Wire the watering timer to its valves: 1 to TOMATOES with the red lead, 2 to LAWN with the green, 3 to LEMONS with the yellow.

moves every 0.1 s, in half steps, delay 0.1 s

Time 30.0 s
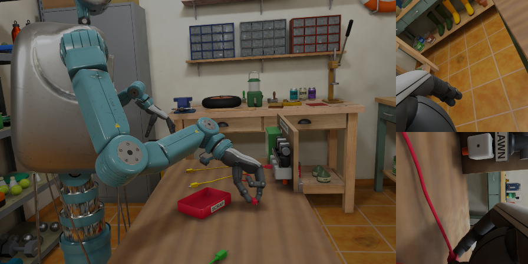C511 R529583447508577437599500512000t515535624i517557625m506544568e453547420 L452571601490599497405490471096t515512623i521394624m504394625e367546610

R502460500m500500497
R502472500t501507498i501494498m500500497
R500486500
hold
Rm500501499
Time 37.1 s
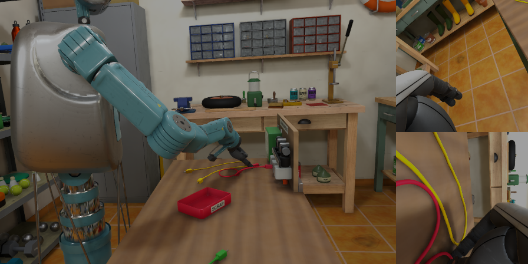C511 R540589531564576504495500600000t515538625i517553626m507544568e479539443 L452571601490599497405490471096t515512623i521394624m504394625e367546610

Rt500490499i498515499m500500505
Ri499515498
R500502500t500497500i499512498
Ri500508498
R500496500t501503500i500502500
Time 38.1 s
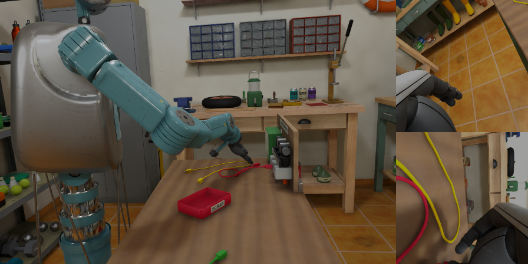C511 R541584531564576508487500599001t516537623i516562624m507544572e482535441 L452571601490599497405490471096t515512623i521394624m504394625e367546610

R512478501500462502500i499504502
R510488499500470502500
R504494500500480500500i500499500
R500498502500488500500
hold
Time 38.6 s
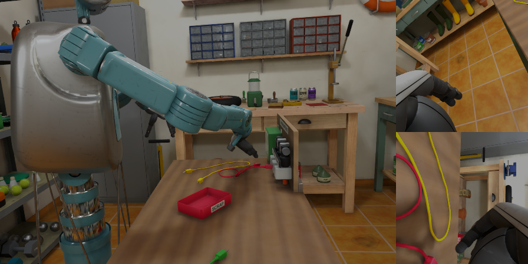C511 R543579532559577526459500591012t515528624i515567626m507544574e491524440 L452571601490599497405490471096t515512623i521394624m504394625e367546610

hold
hold
R508514498500494500500
R514528495500486500500
R514538497500482500500
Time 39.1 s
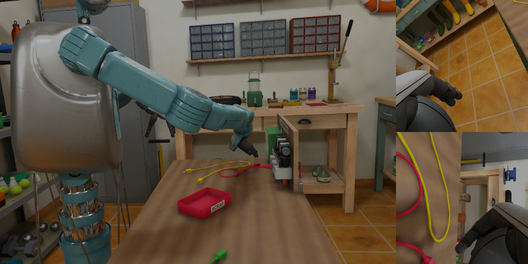C511 R544580532558577528456500590012t515528624i515566626m507544574e491524441 L452571601490599497405490471096t515512623i521394624m504394625e367546610

R510540497500484500500
R506534498500488500500
R502522498500492500500
hold
R500504500
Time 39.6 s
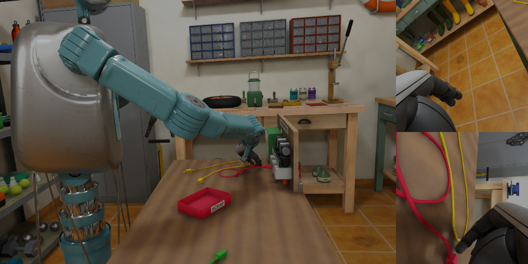C511 R546588532554577535446500584012t515528624i515566626m507544574e489529447 L452571601490599497405490471096t515512623i521394624m504394625e367546610

hold
Rt500505500i500494500
hold
Ri500494500
Rt500504500i501494500
Rt500504500i501494500
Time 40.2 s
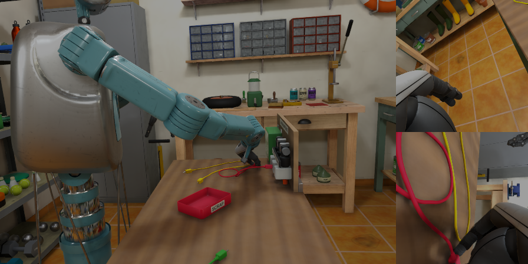C511 R546589532554577535445500583005t515532624i515561626m507544574e489529448 L452571601490599497405490471096t515512623i521394624m504394625e367546610

Rt500504500i501493500
Rt500502499i501495498
Rt501509497i502489496m500500498
Rt502515494i503485493m500500497
Rt501510497i501491497m500500497
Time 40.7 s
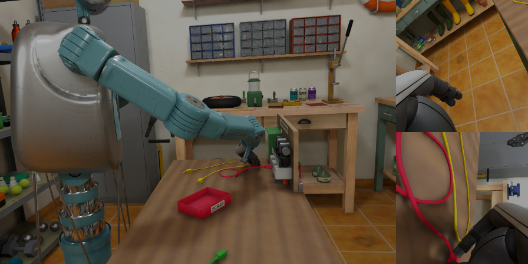C511 R546589532554577535445500583002t515533625i516557626m507544574e489529447 L452571601490599497405490471096t515512623i521394624m504394625e367546610

R500496500t501507498i501493498m500500497
R500488500m500500497
R502472500i501492497m500500497e511482487
R500456500m500500497e515474481
R500450500e513474481
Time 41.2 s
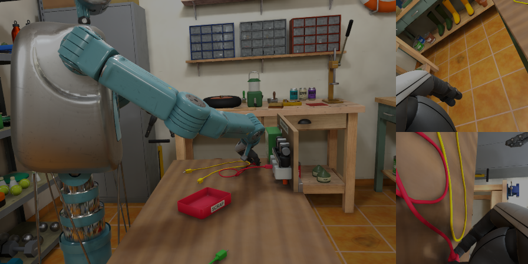C511 R546587532554577535445500583001t516534624i516557626m507544569e490527446 L452571601490599497405490471096t515512623i521394624m504394625e367546610

R500460500t500507498m500500497e509480485
R500476500
Ri501493498m500500497
hold
hold
